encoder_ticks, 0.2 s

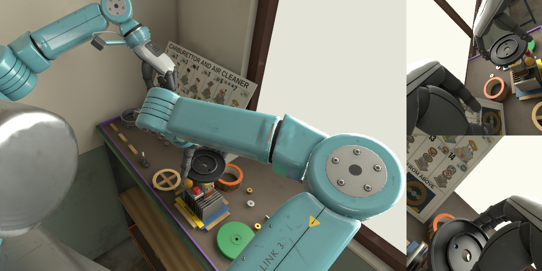R joints 136 30 -97 121 84 -101 113, 480 -129 183, 3 -2 -100, 89 -46 3, 96, tips 15 -11 123, 21 102 125, 4 102 126. L joints 125 17 -84 57 126 -83 -41, 575 38 265, 0 0 -100, -5 100 0, 10, tips 15 -29 124, 15 -64 125, 6 -44 74. Torso joints 197. Base. Camera 82 -282 620, 71 28 -64, 40 -92 4
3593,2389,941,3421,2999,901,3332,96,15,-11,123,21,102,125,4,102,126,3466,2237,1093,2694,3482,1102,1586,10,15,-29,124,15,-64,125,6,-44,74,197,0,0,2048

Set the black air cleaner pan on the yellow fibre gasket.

3589,2389,942,3408,3008,902,3320,83,15,6,127,20,90,127,4,97,126,3466,2237,1093,2694,3482,1102,1586,10,15,-28,124,15,-64,125,6,-44,74,197,0,0,2048
